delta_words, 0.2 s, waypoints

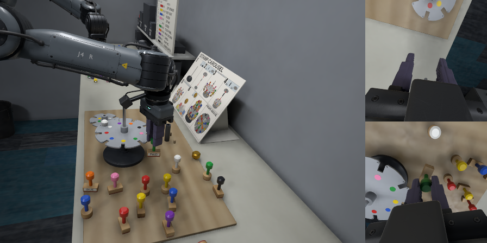R -37 395 605, 0 100 0, 65 0 -76, 20. L -317 367 1012, 0 100 0, -92 0 -39, 42. Base. Camera 537, 5 48 88, 99 -11 0

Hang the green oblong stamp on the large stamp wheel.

R left 8 away 5 ccw 22 close 20 L right 0 B500500500
